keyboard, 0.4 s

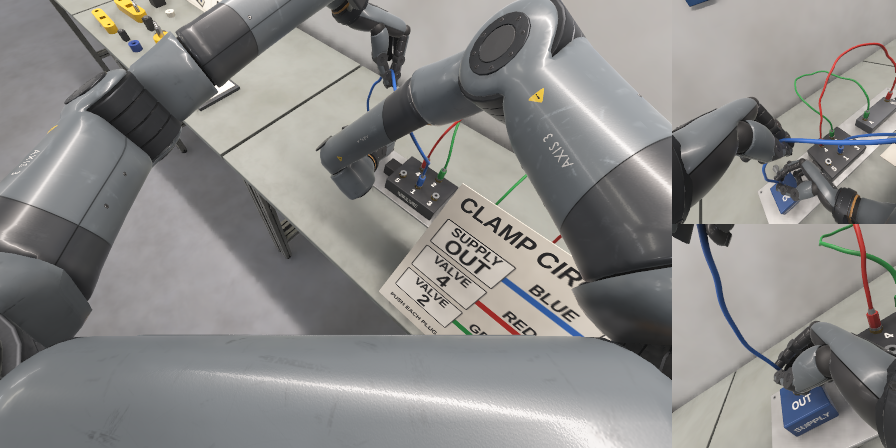R 88 514 566, -25 33 91, 96 0 27, 3, tips 17 38 123, 24 56 125, 6 60 124, -13 40 60. L 108 347 513, 19 94 -28, -86 2 -51, 0, tips 16 -43 124, 24 -51 125, 6 -46 124, -14 -43 57. Base. Head 0 62. Camera 621, 0 88 47, 100 0 0

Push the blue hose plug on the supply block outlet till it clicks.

R> f19 w1 x3 thumb 0 3 -2 index 0 -2 -1 middle 0 -3 -2 ring 0 1 -2 L> f7 s1
